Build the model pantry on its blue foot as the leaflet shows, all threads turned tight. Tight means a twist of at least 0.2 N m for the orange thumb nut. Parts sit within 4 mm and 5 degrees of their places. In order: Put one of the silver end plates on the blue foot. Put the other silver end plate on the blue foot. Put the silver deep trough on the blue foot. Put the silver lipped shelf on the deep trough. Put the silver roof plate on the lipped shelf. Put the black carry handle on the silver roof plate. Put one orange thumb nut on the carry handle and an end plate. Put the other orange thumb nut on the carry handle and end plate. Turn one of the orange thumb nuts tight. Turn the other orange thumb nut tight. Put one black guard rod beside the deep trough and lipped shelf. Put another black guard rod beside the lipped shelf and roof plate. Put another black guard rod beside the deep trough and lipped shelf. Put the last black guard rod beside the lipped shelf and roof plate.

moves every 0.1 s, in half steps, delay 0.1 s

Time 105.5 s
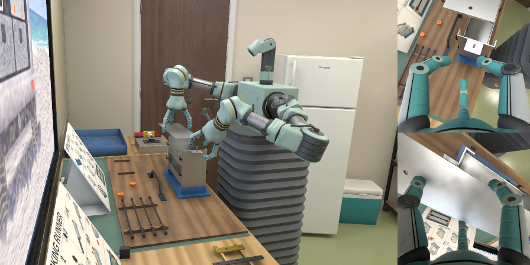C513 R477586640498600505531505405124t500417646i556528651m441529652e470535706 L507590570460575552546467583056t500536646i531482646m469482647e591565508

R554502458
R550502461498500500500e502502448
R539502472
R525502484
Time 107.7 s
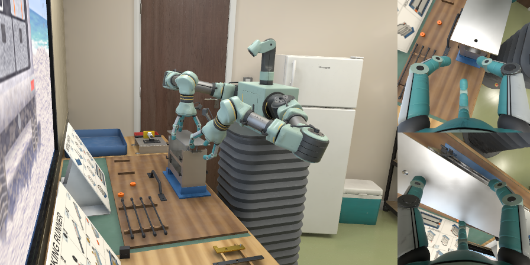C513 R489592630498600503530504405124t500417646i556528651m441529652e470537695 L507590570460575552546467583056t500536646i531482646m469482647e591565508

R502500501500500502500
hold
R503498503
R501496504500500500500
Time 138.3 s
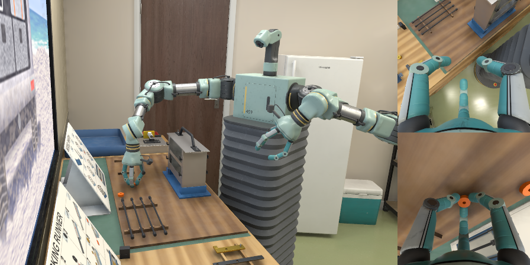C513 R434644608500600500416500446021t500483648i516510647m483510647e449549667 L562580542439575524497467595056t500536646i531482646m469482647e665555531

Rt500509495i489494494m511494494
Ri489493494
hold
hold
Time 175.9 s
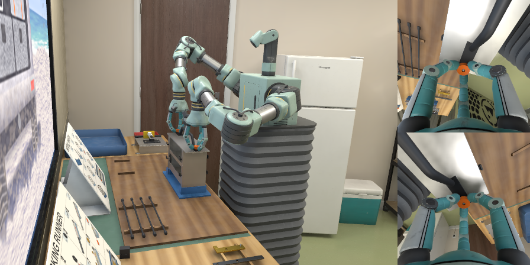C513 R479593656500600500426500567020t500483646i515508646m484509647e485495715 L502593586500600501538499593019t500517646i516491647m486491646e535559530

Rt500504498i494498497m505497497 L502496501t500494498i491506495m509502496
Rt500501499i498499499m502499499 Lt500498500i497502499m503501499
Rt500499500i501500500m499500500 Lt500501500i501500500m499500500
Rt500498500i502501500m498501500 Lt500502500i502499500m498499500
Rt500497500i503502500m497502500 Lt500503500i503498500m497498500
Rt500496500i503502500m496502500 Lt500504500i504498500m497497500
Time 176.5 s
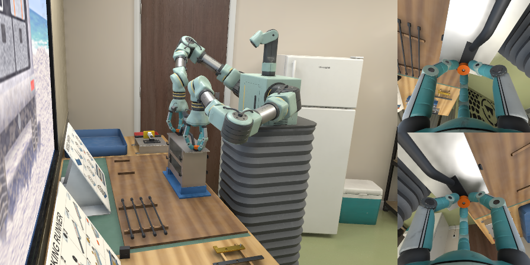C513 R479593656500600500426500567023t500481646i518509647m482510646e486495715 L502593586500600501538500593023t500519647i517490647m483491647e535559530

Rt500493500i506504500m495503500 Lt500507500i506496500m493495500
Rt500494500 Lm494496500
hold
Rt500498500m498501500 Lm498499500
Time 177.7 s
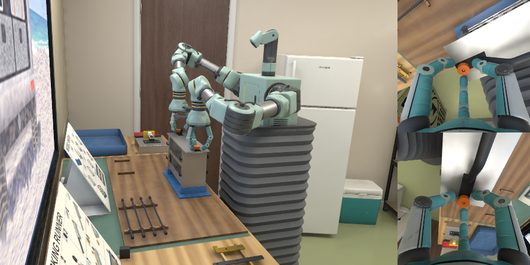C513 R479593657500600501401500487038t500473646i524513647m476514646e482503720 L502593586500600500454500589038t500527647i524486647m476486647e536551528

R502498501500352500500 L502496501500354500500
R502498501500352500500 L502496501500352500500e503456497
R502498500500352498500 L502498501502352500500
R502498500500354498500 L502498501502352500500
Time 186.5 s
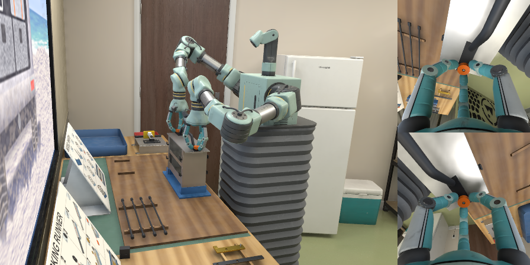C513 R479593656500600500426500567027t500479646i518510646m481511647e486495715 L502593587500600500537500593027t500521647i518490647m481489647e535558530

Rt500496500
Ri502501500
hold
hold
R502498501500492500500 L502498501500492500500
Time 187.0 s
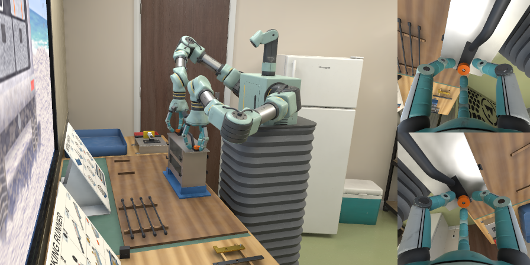C513 R479593656500600500426500567038t500473646i523513646m477513647e486495715 L502593587500600500537500593038t500527647i523487647m477487647e535558530

R502498501500456500500 L502498501500456500500
R502498501500412500500 L502498501500412500500
R502498501500376500500 L502496501500376500500e505466488
R502498501500360500500 L502496501500360500500
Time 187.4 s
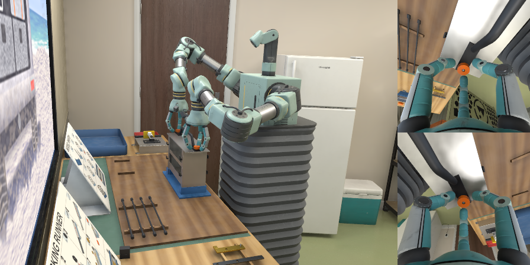C513 R479593656500600500415500552038t500473646i523513646m476514647e485497716 L502593586500600500520500598038t500527647i523487647m477487647e535556529

R502498501500356500500e474566527 L502496501500354500500
R502498501500354500500 L502498500500354500500
R502498501500354500500 L502498501500354502500
R502498501500352500500 L502498501500354502500
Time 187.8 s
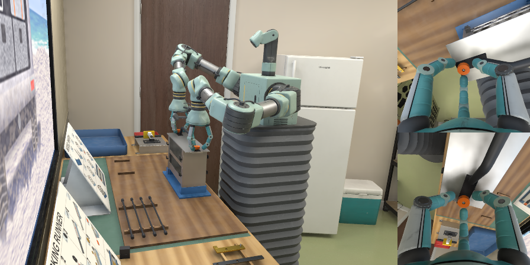C513 R480593656500600500401500487038t500473646i523513646m476514647e481506721 L502593587500600500454500589038t500527647i523487647m477487647e536549527

R502498500500352500500 L502496501500352502500
R502498500500352500500 L502496500502352500500e504458499
R502498500500354500500 L502496500502352500500
R502498501500354500500 L502498500500354500500
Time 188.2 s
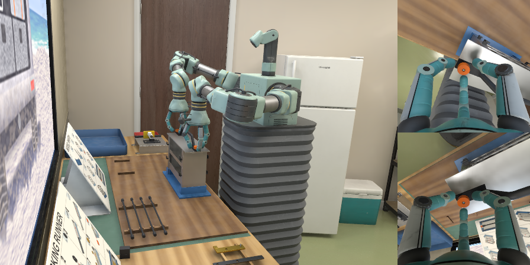C513 R479593656500600500450500414038t500473646i523513646m476514647e478515724 L502593587500600500402500518038t500527647i523487647m477487647e538540526

R502498501500354500500e488558509 L502498501500354500500
R502498501500352500500 L502498501500354500500
R502498501500352500500 L502496501500352500500
R502496501500352500500 L502496501500352500500
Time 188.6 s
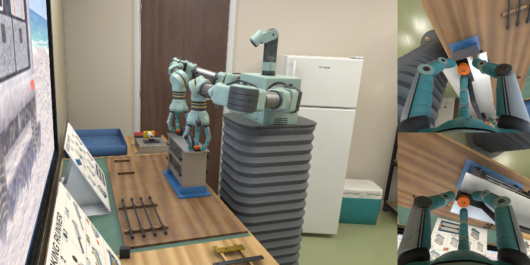C513 R480593656500600500528500404038t500473646i523513646m476514647e476523726 L502593587500600500419500441038t500527647i523487647m477487647e538533526

R502496501500354500500 L502496501500352500500
R502498501500354500500 L502498501502352500500
R502498500500354500500 L502498500502354500500
R502498500500352500500e492558494 L502498500502354500500
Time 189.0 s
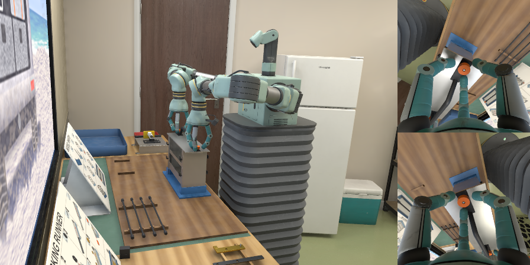C513 R479592656501600500589500454038t500473646i523513646m476514647e475530726 L502593587500600500487500401038t500527647i523487647m477487647e539525527

R502498500500352500500 L502498500500354500500
R502498501498352500500 L502496501500352500500
R502498501498352500500 L502496501500352500500
R502498501498354500500 L502496501500352500500
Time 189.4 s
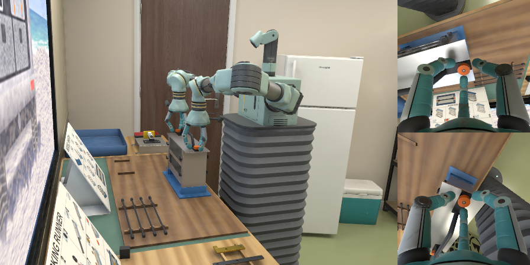C513 R479593656501600501595499532038t500473646i523513646m477514647e474539726 L502593586500600500563500422038t500527647i523487647m477487647e540517529

R502498501500354500500 L502498501500352500500
R502498501500354500500e499558486 L502498500500352500500e499458521
R502498500500352500500 L502496500502352500500
R502498500500352500500e500548490 L502498500502354500500
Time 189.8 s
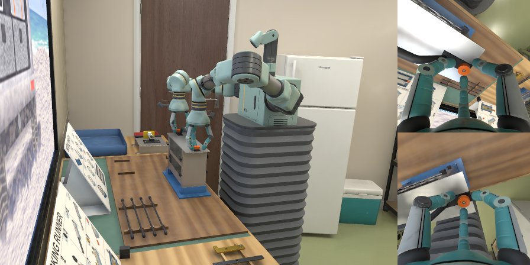C513 R479592656501600500542499591038t500473646i523513646m477514647e474546725 L502593587500600500600500492038t500527647i523487647m477487647e540509533

R502498500498352500500 L502498501502354500500
R504498501500360500500 L502498501500360500500e497470521
R502498501500398500500 L502496501500398500500
R502498501500442502500 L502496501500442500500
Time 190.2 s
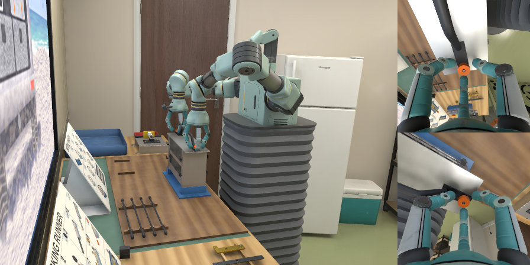C513 R479593656501600500463500593038t500473646i523513646m477514647e474554723 L502593587500600500575500566038t500527647i523487647m477487647e541502536

R502498500 L504498499500476500500
hold
hold
hold
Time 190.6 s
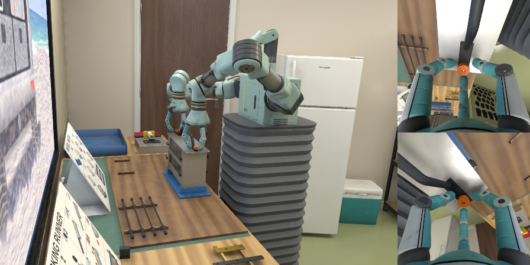C513 R479593656500600500441500581038t500473646i523513646m477514647e474556722 L502593587500600500556500583038t500527647i523487647m477487647e541501537

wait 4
R504498499
hold
hold
Rt500504500i496498500m504498500 Lt500493500i495503500m505502500
R502496501 L500496502
Rt500504500i496498500m504498500 Li495503500m505503500
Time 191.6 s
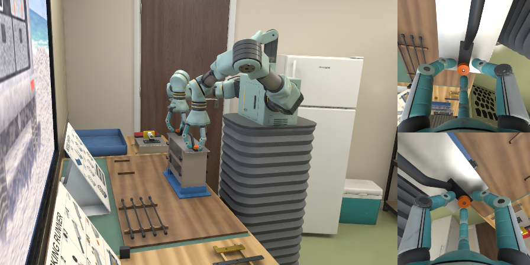C513 R480593656500600500441500581035t500475646i522513646m478513647e474556722 L502593587500600500556500583034t500524647i522488647m478487647e541501537

Rt500504500i496498500m504497500 Lt500493500i495503500m505503500
R502498501t500504500i496498500m504497500 Lt500494500i495503500m505503500
Rt500504500i496498500m504497500 Lt500493500i495503500m505503500
Rt500504500i496498500m505498500 L502498500t500499499m501501500
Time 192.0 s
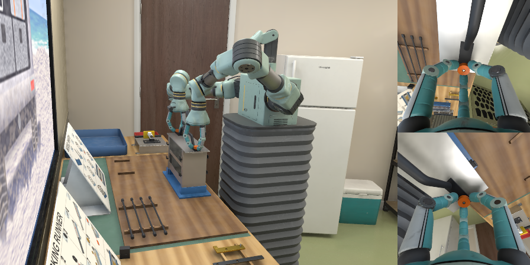C513 R480593656500600500441500581024t500480646i517510646m482510647e474556722 L502593587500600500556500583021t500518648i516491647m483490647e541501537

Rt500504500i496497500m505498500 Lt500495497i495503497m505503497
Rt500501500i499499499m501500499 Lt500491495i491505494m509506494
Rt500503498i495497497m505497497 Lt500490495i490506494m511506494
Rt500506497i491495495m509495495 Lt500492497i492504496m508505496
Rt500508496i488494494m512493494
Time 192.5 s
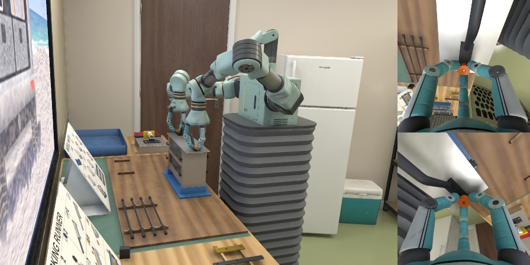C513 R480593656500600500441500581021t500482646i516509646m484509647e474556722 L502593587500600500556500583019t500517647i515492646m484491646e541501537

Ri489494495
Rm511494495
R502496500500524500500 L502498500500524500500
R502496500500566500500 L502498500500568500500
R502496500500608500500m510495495 L502498500500608500500e494550475
R502496500500634500500 L502498500500634500500
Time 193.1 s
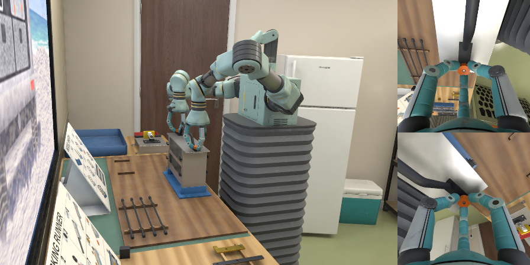C513 R480593656500600500450500587019t500482646i516509646m485508646e474555722 L502593587500600500565500576019t500517647i515491646m484491646e541502536

R502496500500644500500 L502498500500644502500
R502496501500646500500 L502498500500646502500t500491496i491505496m510505495
R502496501500648500500e500456510 L502498500500648502500t500490495i490506495m511506495
R502496501500648502500 L502498500499648502500t500489495m512506494
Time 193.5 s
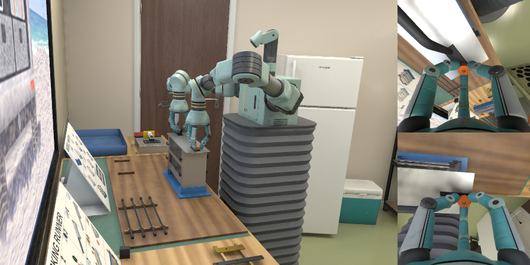C513 R480593656501600501523499597019t500482646i516508646m485509646e474546725 L502593587500600501599500512019t500517647i515491646m484491646e540511532

R502496501500648502500 L502498500499648502500
R502496501500646502500 L500498502498648500500
R502496501498646500500 L500498502500646500500
R502496501498646500500 L500496502500646500500e493556489
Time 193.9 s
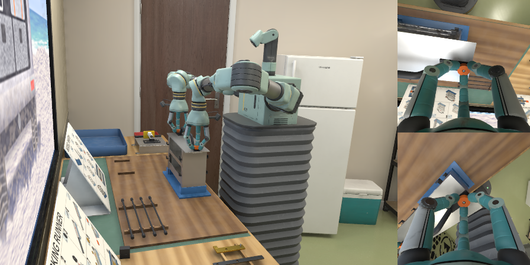C513 R480593656500600501586500550019t500482646i516508646m485508646e474538726 L502593586500600500577500436019t500516647i515492646m484491646e540518529

R502496501500648500500 L502496501500646500500
R504496501500648500500 L502498501500648502500
R504496499500648500500i488496495m509494495 L502498501500648502500
R504496501500648500500 L502498501500648502500
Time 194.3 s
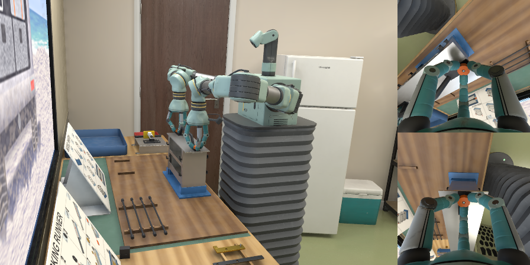C513 R479593656500600500596500472019t500482646i516508646m485508646e475530726 L502593586500600500507500400019t500516647i515492647m484491646e539526527

R502496501500648500500 L502496501500648500500
R502496501500648500500 L500496502498648500500
R502496501500648500500 L503496503498648500500
R502496501500646500500e509458487 L503496503500648502500e490558502
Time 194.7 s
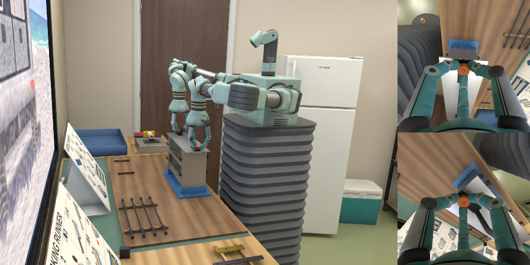C513 R480593656500600500546500411019t500482646i515509646m484507646e476522726 L502593586500600500432500426019t500516647i515491647m484490646e539534526

R504496501500646500500 L503496503500648502500
R504496499500646500500 L504498501500648500500
R504496501500648500500 L504498501500648500500
R502496501500648500500 L504496501500646500500
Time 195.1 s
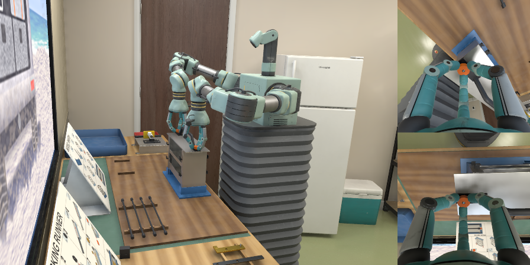C513 R480593656500600500468500405019t500482646i515509646m484507646e478514724 L502593586500600500400500498019t500516647i515491647m484491646e537542526

R502496501500648500500 L502496501500646500500e490556511
R502496501500648502500 L504496501500646502500
R502496501500648502500i490494495m511495495 L502496501500648502500e494544510
R502496501500648500500e515460476 L504496501500648502500
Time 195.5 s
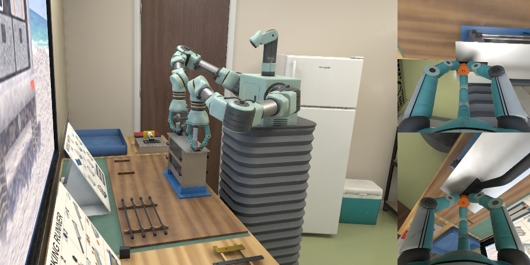C513 R480593656501600500409500458019t500482646i515509646m484508646e481505721 L502593587500600500430500571019t500516647i515491647m484491646e536550528

R502496501500648500500e510472481 L504496501500648500500
R502496501500648500500 L504496501498648500500
R502496501500622500500 L502496501498624500500
R502496500500580500500 L502496500500580500500
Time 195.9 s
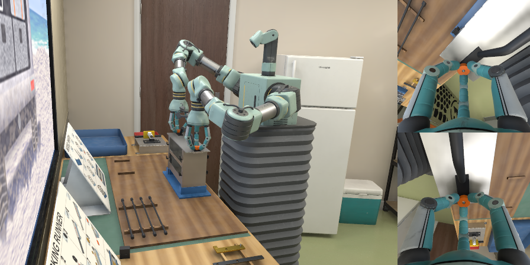C513 R480593656500600500407500537019t500482646i515508646m485508646e484499718 L502593587500600500503500600019t500516647i515491647m484491646e536556529

L502496500500538500500
hold
hold
R502496501
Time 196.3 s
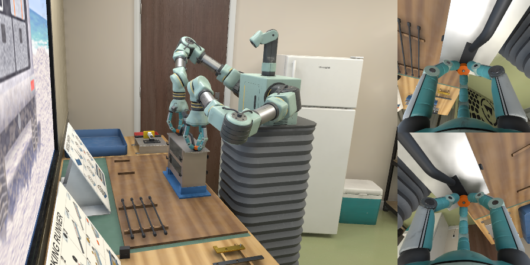C513 R480593656501600500426500567019t500482646i515508646m485508646e485495715 L502593587500600500537500593019t500516647i515491647m484491646e535559530

Rt500506498i491497496m508496496 Lt500493497i492505496m509505496
Rt500502499i497499499m503499499 Lt500498499i497502499m503502499
Rt500499500i501500500m499500500 Lt500501500i501500500m499500500
Rt500498500i502501500m498501500 Lt500502500i502499500m498499500
Rt500497500i503502500m497502500 Lt500503500i503498500m497498500
Rt500496500i504502500m497502500 Lt500504500i504498500m497498500
Rt500494500i506504500m494504500 Lt500509499i507496500m494496500
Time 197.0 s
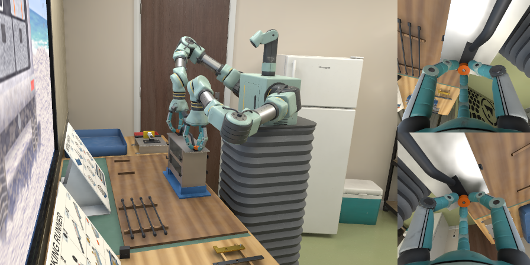C513 R480593656501600500426500567024t500480646i517509647m483509647e485495715 L502593587500600500537500593024t500519647i517490647m482490647e535559530

Rt500495500 Lm496497500
Lt500505500
Lt500501500
R502498501500492500500t500499500 L502498501500492500500m499500500
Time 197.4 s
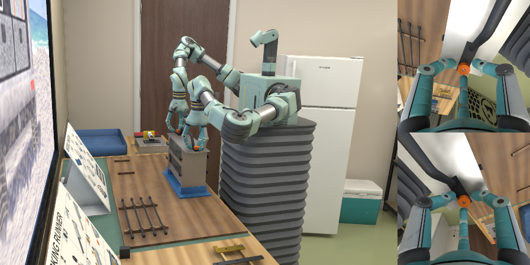C513 R480593656501600500426500567036t500474646i523513647m477513647e485495715 L502593586500600500537500593038t500527646i523487647m477486647e535559530

R502498501500456500500 L502498501500456500500
R502498501500412500500 L502498501500412500500
R502498501500376500500 L502496501500376500500
R502498501500360500500 L502496501500360500500e504458491
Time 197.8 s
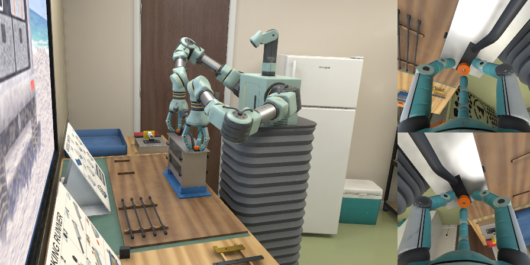C513 R480593656501600500415500552038t500473646i523513647m477513647e484497717 L502593586500600500519500598039t500527647i524487647m476486647e535557529

R502498501500356500500 L502496501500356500500
R502498501498354500500 L502498501500354500500
R502498500498354500500 L502496501500354500500
R502498501500352500500 L502496501500352500500
